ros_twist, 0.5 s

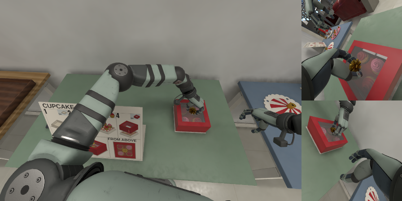R 425 -334 189, 0 0 -100, 87 49 0, 50, tips 12 8 104, 20 71 105, 5 71 105, -8 34 55. L 494 -127 99, -1 0 -100, 13 99 0, 36, tips 13 -14 105, 20 -63 106, 5 -63 106, -8 -34 54. Base. Head 14 55. Camera 124 15 659, 56 14 -82, 24 -97 0

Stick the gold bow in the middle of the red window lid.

right_twist: {linear: {x: 0.000, y: 0.000, z: 0.000}, angular: {x: 0.00, y: 0.00, z: 0.00}}
right_gripper: {position: 0.051}
right_thumb: {thumb_x: 0.000, thumb_y: 0.000, thumb_z: 0.000}
right_index: {index_x: 0.000, index_y: 0.000, index_z: 0.000}
right_middle: {middle_x: 0.000, middle_y: 0.000, middle_z: 0.000}
right_ring: {ring_x: 0.000, ring_y: 0.000, ring_z: 0.000}
left_twist: {linear: {x: 0.000, y: 0.000, z: 0.000}, angular: {x: 0.00, y: 0.00, z: 0.00}}
left_gripper: {position: 0.054}
left_thumb: {thumb_x: -0.001, thumb_y: 0.022, thumb_z: 0.000}
left_index: {index_x: 0.000, index_y: -0.021, index_z: 0.000}
left_middle: {middle_x: 0.000, middle_y: -0.022, middle_z: 0.001}
left_ring: {ring_x: 0.000, ring_y: 0.000, ring_z: 0.002}
cmd_vel: {linear: {x: 0.000, y: 0.000}, angular: {z: 0.000}}
head: {pan: 0.00, tilt: 0.00}
